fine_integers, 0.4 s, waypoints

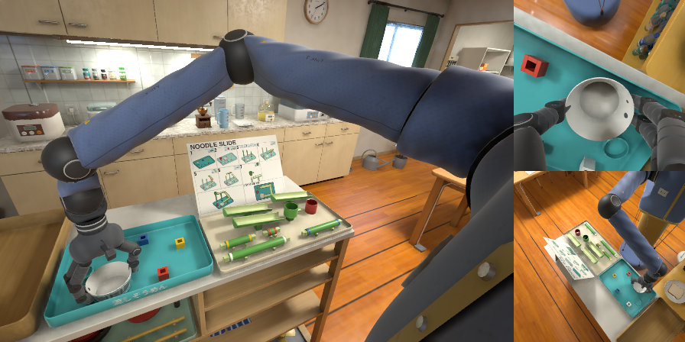R 736 130 42, 1 0 -100, -3 100 0, 91, tips 0 -59 176, 15 55 178, -15 55 178. Base. Camera 173 191 595, 60 -67 -44, -73 -69 5
73581,12952,4193,-458,31353,63,9115,0,-5867,17619,1517,5499,17796,-1517,5497,17796,0,0,0

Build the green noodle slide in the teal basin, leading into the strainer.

73527,12914,4064,-460,31341,62,9255,0,-6000,17616,1517,5697,17792,-1517,5696,17793,2,0,2
